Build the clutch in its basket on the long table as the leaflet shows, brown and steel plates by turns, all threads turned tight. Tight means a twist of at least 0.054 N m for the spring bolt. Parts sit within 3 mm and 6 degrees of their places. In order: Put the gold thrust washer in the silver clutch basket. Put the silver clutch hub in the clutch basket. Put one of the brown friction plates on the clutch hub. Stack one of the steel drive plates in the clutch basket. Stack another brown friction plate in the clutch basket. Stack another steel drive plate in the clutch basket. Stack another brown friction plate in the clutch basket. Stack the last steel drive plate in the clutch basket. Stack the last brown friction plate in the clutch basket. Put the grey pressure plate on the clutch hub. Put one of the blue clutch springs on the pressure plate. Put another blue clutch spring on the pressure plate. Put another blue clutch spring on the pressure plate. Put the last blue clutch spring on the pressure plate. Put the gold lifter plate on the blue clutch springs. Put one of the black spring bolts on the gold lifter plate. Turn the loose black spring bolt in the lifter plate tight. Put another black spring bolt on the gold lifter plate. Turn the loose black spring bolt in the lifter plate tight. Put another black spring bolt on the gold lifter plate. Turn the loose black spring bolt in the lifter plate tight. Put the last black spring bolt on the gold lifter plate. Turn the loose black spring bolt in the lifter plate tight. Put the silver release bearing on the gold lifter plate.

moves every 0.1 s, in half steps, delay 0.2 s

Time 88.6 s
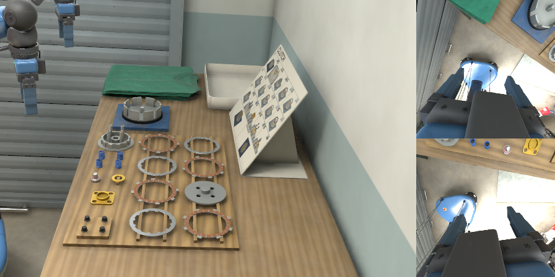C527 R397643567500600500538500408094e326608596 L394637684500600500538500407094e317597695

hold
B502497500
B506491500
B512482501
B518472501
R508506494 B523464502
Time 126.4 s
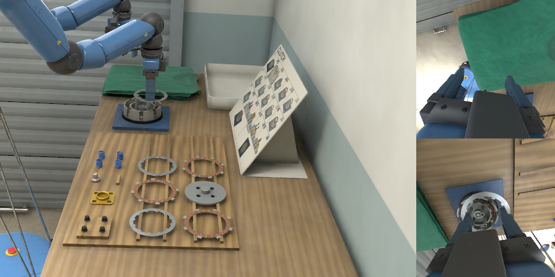C527 R464667656500600500505500400065e413618595 L433661734500600500594500465094e373621684

R492518508
R500512498
R502504498
hold
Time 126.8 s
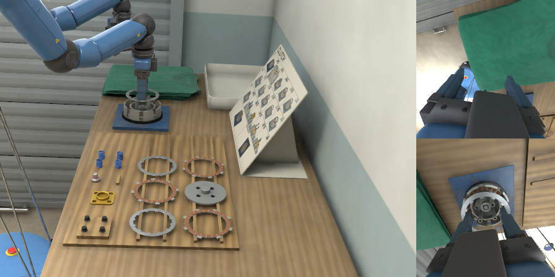C527 R460671660500600500504500400065e412618597 L433661734500600500594500465094e373621684

hold
R500512500
R500526500
R500530500
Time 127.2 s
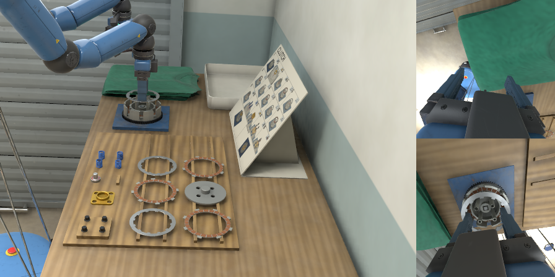C527 R460673660500600500504500400065e412618597 L433661734500600500594500465094e373621684

R500528500
R498522500
R498514500
R500508500
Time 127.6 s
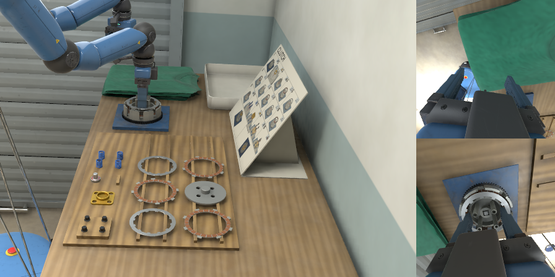C527 R460679660500600500504500400065e412618597 L433661734500600500594500465094e373621684

hold
R500500500
hold
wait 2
R500496498
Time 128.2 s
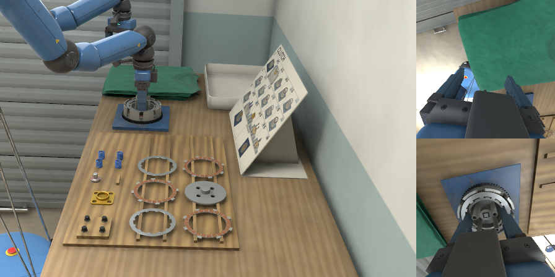C527 R460680660500600500504500400065e412618597 L433661734500600500594500465094e373621684

hold
hold
R498502500
hold
hold
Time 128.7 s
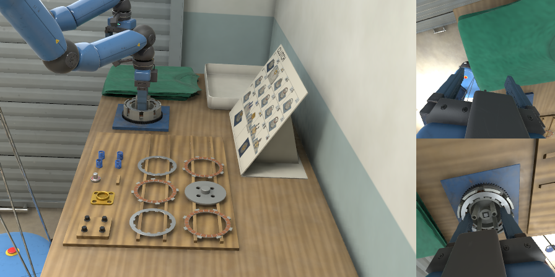C527 R460680660500600500504500400065e411618596 L433661734500600500594500465094e373621684

hold
R500500500500500500492
hold
hold
R500498500
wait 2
